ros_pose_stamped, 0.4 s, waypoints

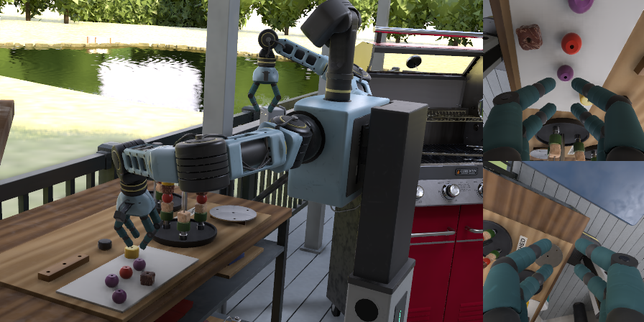R 442 -372 339, -1 0 -100, -88 -48 0, 27, tips 19 -22 131, 19 22 131, -19 22 131, -19 -22 131. L 391 326 103, 6 -25 -97, 97 23 1, 18, tips 18 17 131, 19 -17 131, -19 -17 131, -19 17 131. Base. Camera -467 1403 639, 47 -85 -24, -87 -50 6
right_pose: {position: {x: 0.4421, y: -0.3719, z: 0.3387}, orientation: {x: 0.860, y: -0.510, z: -0.002, w: 0.001}}
right_gripper: {position: 0.0270}
right_thumb: {thumb_x: 0.0186, thumb_y: -0.0216, thumb_z: 0.1313}
right_index: {index_x: 0.0186, index_y: 0.0216, index_z: 0.1313}
right_middle: {middle_x: -0.0186, middle_y: 0.0216, middle_z: 0.1313}
right_ring: {ring_x: -0.0186, ring_y: -0.0219, ring_z: 0.1313}
left_pose: {position: {x: 0.3912, y: 0.3256, z: 0.1027}, orientation: {x: 0.617, y: 0.776, z: -0.078, w: 0.104}}
left_gripper: {position: 0.0178}
left_thumb: {thumb_x: 0.0184, thumb_y: 0.0170, thumb_z: 0.1312}
left_index: {index_x: 0.0186, index_y: -0.0170, index_z: 0.1308}
left_middle: {middle_x: -0.0186, middle_y: -0.0171, middle_z: 0.1309}
left_ring: {ring_x: -0.0186, ring_y: 0.0175, ring_z: 0.1311}
base: {forward: 0.0000, left: 0.0000, turn_left: 0.000}

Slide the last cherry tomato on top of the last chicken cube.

right_pose: {position: {x: 0.4425, y: -0.3717, z: 0.3386}, orientation: {x: 0.860, y: -0.510, z: -0.002, w: 0.001}}
right_gripper: {position: 0.0273}
right_thumb: {thumb_x: 0.0186, thumb_y: -0.0218, thumb_z: 0.1313}
right_index: {index_x: 0.0186, index_y: 0.0220, index_z: 0.1313}
right_middle: {middle_x: -0.0186, middle_y: 0.0220, middle_z: 0.1313}
right_ring: {ring_x: -0.0186, ring_y: -0.0223, ring_z: 0.1313}
left_pose: {position: {x: 0.3929, y: 0.3724, z: 0.0921}, orientation: {x: 0.673, y: 0.731, z: -0.078, w: 0.084}}
left_thumb: {thumb_x: 0.0185, thumb_y: 0.0168, thumb_z: 0.1312}
left_index: {index_x: 0.0186, index_y: -0.0165, index_z: 0.1307}
left_middle: {middle_x: -0.0186, middle_y: -0.0171, middle_z: 0.1308}
left_ring: {ring_x: -0.0186, ring_y: 0.0171, ring_z: 0.1310}
base: {forward: -0.0001, left: 0.0002, turn_left: 0.000}
